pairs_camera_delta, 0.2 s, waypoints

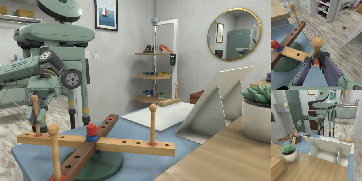R -299 81 549, 10 78 -62, -99 2 -14, 10. Base. Camera 315, 0 -98 -19

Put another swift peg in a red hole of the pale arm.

position x=-1 y=+12 z=+3 grip=-10
